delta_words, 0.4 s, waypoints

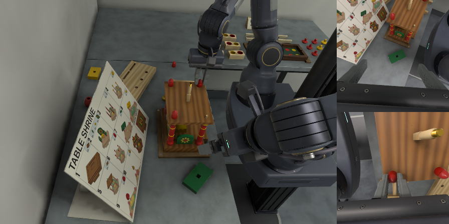R 173 584 732, 0 100 0, -100 0 -7, 18. L 177 462 359, -20 85 48, 93 0 37, 110. Base. Camera 1587, 7 72 69, 100 -10 0

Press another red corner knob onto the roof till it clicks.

R left 2 down 4 tipaway 0 open 15 L right 0 B500500500
